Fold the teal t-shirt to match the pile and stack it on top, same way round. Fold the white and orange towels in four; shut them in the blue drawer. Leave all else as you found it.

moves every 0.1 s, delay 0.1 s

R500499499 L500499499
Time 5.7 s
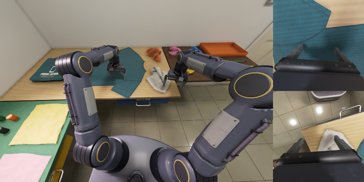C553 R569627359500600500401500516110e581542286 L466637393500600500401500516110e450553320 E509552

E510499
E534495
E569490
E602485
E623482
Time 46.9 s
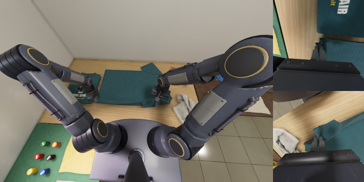C561 R544657320499600491408503539005e568534287 L420683331499598483506517598004e417554307 E503560

hold
hold
hold
hold
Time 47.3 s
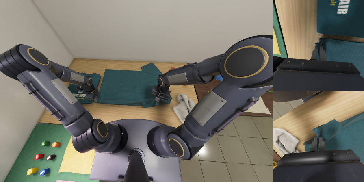C561 R544657320499600491408503539005e568534287 L420683331499598483506517598004e417554307 E503560

hold
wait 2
R501500500 L500499500
R502504506499498500500 L500500503497500500500
R503508512497496500500 L501501506493500501500
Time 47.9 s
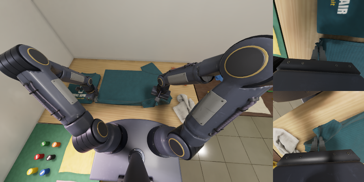C561 R544657320499600491408503539005e568534288 L420683331499598483506517598004e417554307 E503560

R504511515496496501500 L501503508491500501500
R504511515496496501500 L501502508491500501500
R503510515496495501500 L501502507492500500500
R503510515496495501500 L501502507492500500500
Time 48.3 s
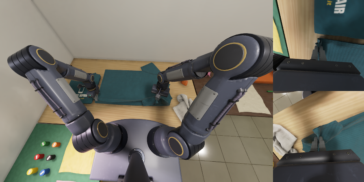C561 R545661326499599486406504534005e567538296 L420684334498596472506528596004e418559312 E503560

R503511516496495501500 L501502507491500501500
R503511516496495501500 L501502506491500501500
R503511516496495502500 L501502505492500501500
R503512515496495502500 L501502505492500501500
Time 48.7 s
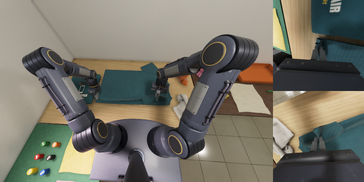C561 R546666333499598480404504527005e567544304 L420685337497592460506540591004e419565318 E503560

R503512516495494503500 L501502505492500501500
R503512516495494503500 L501502505493500500500
R503512516495494503500 L500502505493500500500
R502511515495495502500 L501502505493500500500
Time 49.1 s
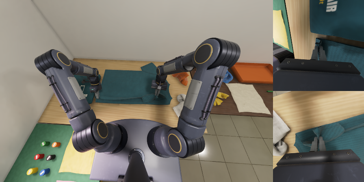C561 R547671340497596472402502519005e568552313 L420686339497587450505550586004e420571323 E503560

R502511516495495502500 L501502504493500501500
R502512516495494502500 L501502504494500501500
R503513516495494503500 L501502505494500501500
R503513516496494503500 L500502504493500500500
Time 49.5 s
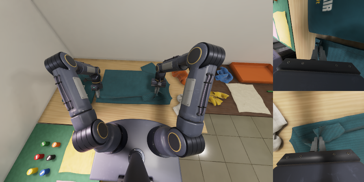C561 R548676347497594465401500511005e568561321 L421687341496581442505559581004e422577328 E503560

R503513517496495503500 L500502504493500500500
R502513517495494502500 L500503503493500501500
R501513516495494502500 L501503503493500501500
R501513516495494502500 L501502503493500501500
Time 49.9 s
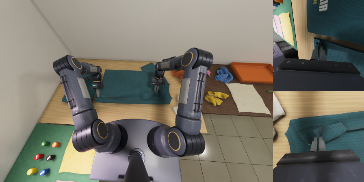C561 R549683355496590457400497501005e568574329 L421688344496574433504567574004e424586332 E503560

R502513517495495503500 L501502503493500500500
R502512515495495503500 L501502502494500500500
R502508509 L500501501
L500500500499500501500
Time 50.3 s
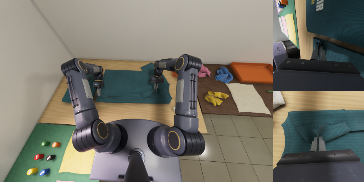C561 R549687361496587451400493495005e567584333 L421689345496568427504573568004e426592334 E503560

hold
hold
hold
hold
hold
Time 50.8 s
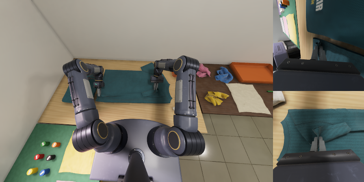C561 R549688362497587450400493494005e567585334 L421690345495567426504574567004e426593335 E503560

hold
R500505504498500500500 L500500500
R501510508496500500500 L501500501
R501510508495500500500 L501501502
R501507505496500500513 L501500502500500500510
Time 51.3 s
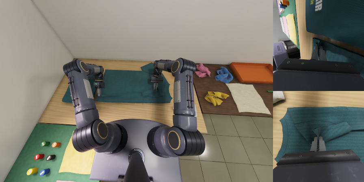C561 R550691364497585447400493494005e566590335 L421690346495567426504574567004e426593335 E503560

R500503502 L500499502
R501501501499500500530 L500498501500500500525
L501498501
R500500500 L501498501
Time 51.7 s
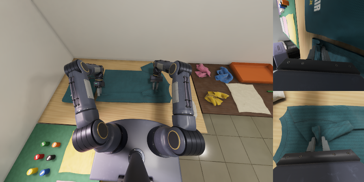C561 R550692366497583444400492495029e565596337 L421690347495567426504574567028e427594335 E503560

R500499501 L501498501
R500498502 L500498501
R501497503 L501499504
R501496505 L501499508
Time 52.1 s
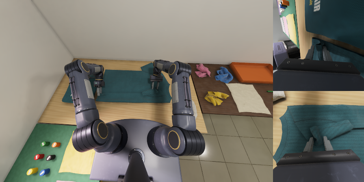C561 R550692367497583444400492495035e564597337 L421690348495567426504574567029e427594336 E503560

R501493508 L502498512
R501489510 L501497514
R501487512 L501497516
R501487512501499501500 L502497516501500500503
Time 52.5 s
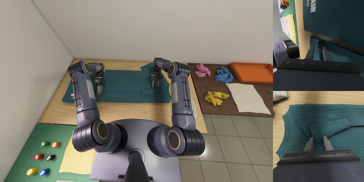C561 R550689370497583444400492495035e564598337 L421689353495567426504574567029e428598337 E503560

R501486513506498501500 L502495516504500500500
R501484513512498500503 L502492516508500499504
R501482514515498500500 L501488517511500499500
R501482514515497500500 L501486517511500499500
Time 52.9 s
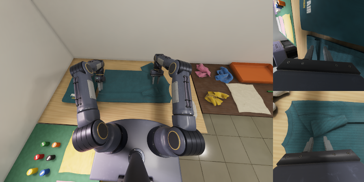C561 R550683376497589454401493491035e563594336 L422687360496572431504569572033e430599337 E503560

R500483516516497501500 L502485517511500500500
R500484516516497501500 L502485517510500499503
R501486515514496501500 L502486517510500499500
R501487515512496501500 L501487516510500499500
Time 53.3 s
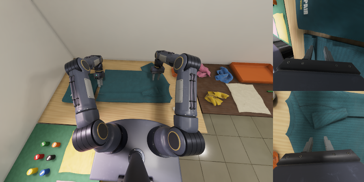C561 R550676383498597474401494485038e565581332 L422681368497582443505558582036e429591336 E503560

R500488515511496501500 L502487515510500500500
R501489516511495501503 L502487516511500500500
R501490515511495501500 L502487516511500499500
R501490515511496502500 L501487515510500499503
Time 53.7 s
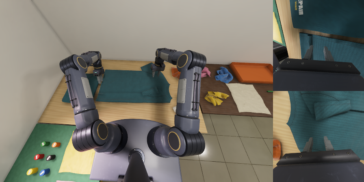C561 R550672390498599489403495478038e567575330 L423676375497589455505545589036e429585334 E503560

R501490515511496502500 L501487515510500499500
R502491515511495502500 L501487515510500500504
R501492515511495501500 L501488514510500500500
R501493515511495501500 L501487515511500499500
